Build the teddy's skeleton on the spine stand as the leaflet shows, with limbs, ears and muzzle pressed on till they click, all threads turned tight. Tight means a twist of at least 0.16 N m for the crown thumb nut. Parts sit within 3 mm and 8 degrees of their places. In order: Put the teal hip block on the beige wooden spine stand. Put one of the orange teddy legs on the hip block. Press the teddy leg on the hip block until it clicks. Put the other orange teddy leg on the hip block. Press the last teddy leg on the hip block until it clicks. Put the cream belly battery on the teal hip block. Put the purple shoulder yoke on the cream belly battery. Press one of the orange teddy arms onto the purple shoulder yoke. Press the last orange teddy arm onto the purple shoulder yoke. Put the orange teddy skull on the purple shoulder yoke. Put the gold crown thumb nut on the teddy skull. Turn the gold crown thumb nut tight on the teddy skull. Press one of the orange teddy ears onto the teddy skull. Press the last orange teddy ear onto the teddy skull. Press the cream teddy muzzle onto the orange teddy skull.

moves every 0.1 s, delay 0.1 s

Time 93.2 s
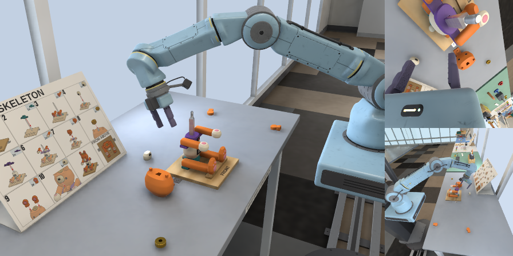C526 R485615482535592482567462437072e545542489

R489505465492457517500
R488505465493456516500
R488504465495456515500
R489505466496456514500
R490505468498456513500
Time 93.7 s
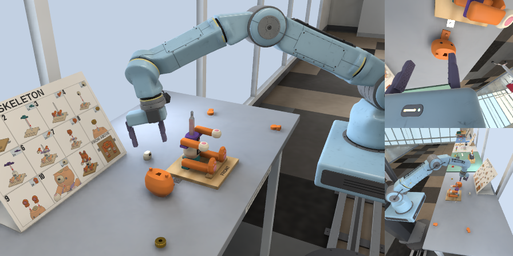C526 R478617464518598491598484515072e545541482

R492506472500458511500
R498509480501459510500
R505512492502462509500
R512513508502475506500
R516514517501489503500e507484511
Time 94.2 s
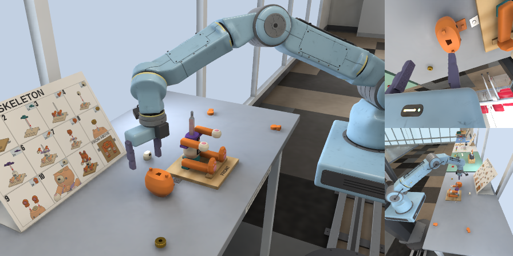C526 R477622454502600499562499578072e547537480

R511515516e504492509
R506514508e499500504
R502509502
R500503501
hold
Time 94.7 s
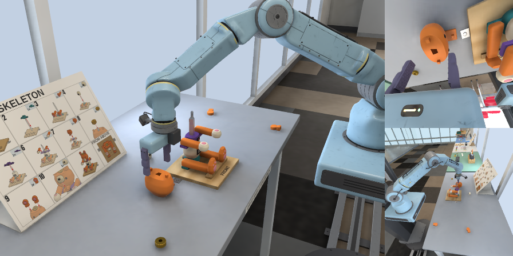C526 R482628459501600500558500581072e548536483

hold
R500507500
R500516500
R500528500
R500533500499500500500
